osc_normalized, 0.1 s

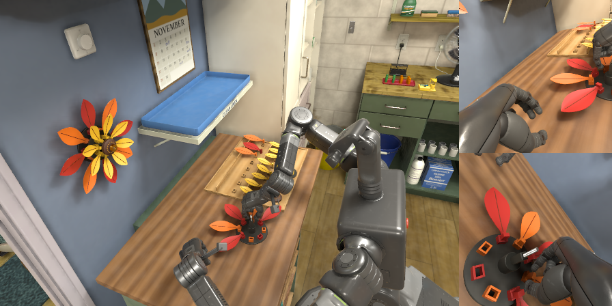R 462 -3 33, 5 -11 -99, 95 30 1, 7, tips 15 31 124, 15 63 126, 7 43 70, -10 40 61, -22 40 56. L 533 249 63, -8 -37 -93, -78 60 -17, 26, tips 15 -26 124, 24 -68 126, 6 -67 125, -10 -40 66, -21 -39 60. Base. Camera 145 752 920, 38 -73 -57, -90 -42 -6

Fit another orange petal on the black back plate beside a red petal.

[-0.002, 0.001, 0.024, 0.000, 0.000, 0.000, 0.85, 0.000, 0.000, 0.000, 0.000, 0.000, 0.000, -0.006, -0.003, 0.009, 0.002, 0.001, 0.009, 0.001, 0.000, 0.006, 0.000, 0.000, 0.000, 0.000, 0.000, 0.000, 0.45, 0.000, 0.000, 0.000, 0.000, 0.000, 0.000, 0.000, 0.000, 0.000, 0.000, 0.000, 0.000, 0.000, 0.000, 0.000, 0.000, 0.000, 0.000]
